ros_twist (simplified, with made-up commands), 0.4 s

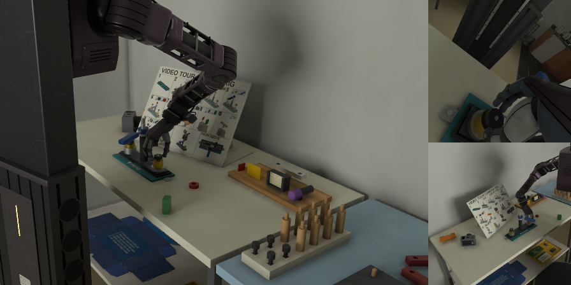R 333 -9 68, 0 0 -100, -91 41 0, 32, tips 12 17 104, 20 62 106, 5 62 105, -8 34 55, -18 33 50. Base. Camera -731 -972 636, 77 54 -34, 58 -81 3

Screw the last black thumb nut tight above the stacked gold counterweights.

twist: {linear: {x: 0.002, y: -0.002, z: 0.000}, angular: {x: 0.01, y: 0.02, z: 0.61}}
gripper: {position: 0.022}
thumb: {thumb_x: 0.001, thumb_y: 0.003, thumb_z: 0.000}
index: {index_x: 0.000, index_y: -0.021, index_z: -0.002}
middle: {middle_x: 0.000, middle_y: -0.017, middle_z: 0.000}
ring: {ring_x: 0.000, ring_y: 0.000, ring_z: 0.000}
little: {little_x: 0.000, little_y: 0.000, little_z: 0.000}
cmd_vel: {linear: {x: 0.000, y: 0.000}, angular: {z: 0.000}}
